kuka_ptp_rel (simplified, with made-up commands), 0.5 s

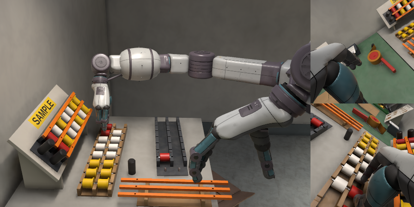R joints 120 33 -83 48 120 -85 -78, 916 -253 77, -1 0 -100, -3 100 0, 20, tips 22 30 153, 23 86 154, 9 54 92. L joints 91 83 -16 130 88 -99 42, 520 398 335, 0 0 -100, -100 0 0, 119, tips 22 14 152, 30 -130 154, 6 -130 154. Torso joints 349. Base. Camera 654 929 726, 4 -91 -42, -100 -4 0

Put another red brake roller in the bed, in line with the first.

R: PTP_REL {A1 -2.29, A2 0.33, A3 0.65, A4 0.49, A5 -1.04, A6 2.08, A7 -0.80}
R: GRIP(19.2)
R: SET_thumb({thumb_x 0.7, thumb_y 1.7, thumb_z 0.0})
L: PTP_REL {A1 0.06, A2 -0.05, A3 0.00, A4 0.02, A5 -0.01, A6 -0.07, A7 0.03}
